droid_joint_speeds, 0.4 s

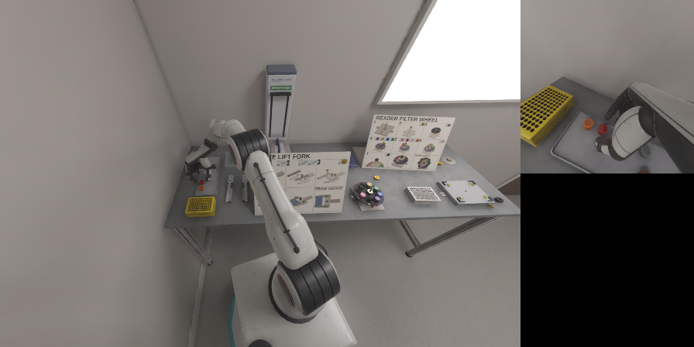R joints -8 59 60 20 84 -106, 676 256 36, -34 7 -94, 20 98 0, 27, tips 21 33 176, 22 100 178, 9 62 106, -14 57 94, -30 55 84. Torso joints 503. Base. Camera 17 133 766, 62 -20 -76, -31 -95 0

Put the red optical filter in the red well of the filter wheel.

[0.00, 0.03, 0.00, 0.02, -0.03, -0.01, 0.80, 0.000, 0.000, 0.000, 0.000, 0.000, 0.000, 0.000, 0.000, 0.000, 0.000, 0.000, 0.000, 0.000, 0.000, 0.000, 0.000, 0.000, 0.000, 0.000]
